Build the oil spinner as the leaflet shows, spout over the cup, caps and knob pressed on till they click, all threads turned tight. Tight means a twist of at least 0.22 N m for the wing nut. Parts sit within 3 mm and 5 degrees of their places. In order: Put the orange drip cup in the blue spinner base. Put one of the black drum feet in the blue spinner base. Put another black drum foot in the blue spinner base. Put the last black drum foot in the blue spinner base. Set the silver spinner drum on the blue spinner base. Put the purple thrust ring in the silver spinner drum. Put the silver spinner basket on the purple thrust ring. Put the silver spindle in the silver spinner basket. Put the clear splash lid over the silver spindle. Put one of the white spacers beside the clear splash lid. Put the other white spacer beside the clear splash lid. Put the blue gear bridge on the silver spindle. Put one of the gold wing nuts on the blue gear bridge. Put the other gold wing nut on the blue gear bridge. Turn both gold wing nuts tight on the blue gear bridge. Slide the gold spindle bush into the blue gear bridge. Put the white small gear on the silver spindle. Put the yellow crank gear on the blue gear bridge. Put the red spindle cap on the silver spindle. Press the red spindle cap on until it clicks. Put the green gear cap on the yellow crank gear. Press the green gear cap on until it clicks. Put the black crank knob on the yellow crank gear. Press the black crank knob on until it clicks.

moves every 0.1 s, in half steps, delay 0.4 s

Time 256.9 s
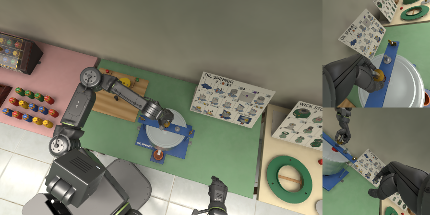C569 R565725249509594533525466591015t512520604i513559606m505537562r492534555l482533550e529720150 L517749321494595471419478445015t513480604i513443605m505462553r491464547l482465543e432697355

L497514499
L496514500
L496514500
L496516500
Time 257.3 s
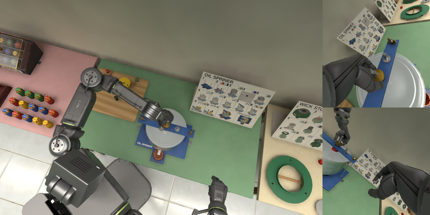C569 R565725249509594533525466591015t512520604i513559606m505537562r492534555l482533550e529720150 L517751321494595471419478445015t513480604i513443605m505462553r491464547l482465543e432698355

L496516502
L496498500
hold
hold
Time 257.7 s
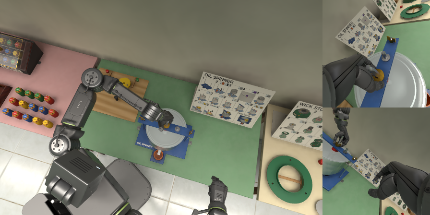C569 R565725249509594533525466591015t512520604i513559606m505537562r492534555l482533550e529720150 L517753320495596471419479445015t513480604i513443605m505462553r491464547l482465543e433699356

hold
hold
hold
L498500501
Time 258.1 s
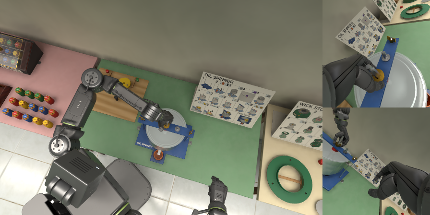C569 R565725249509594533525466591015t512520604i513559606m505537562r492534555l482533550e530720150 L517753321495595471419479445015t513480604i513443605m505462553r491464547l482465543e432699356

L498506501
L498510501
L496514500
L498500501500500500500
L497498499i501510498
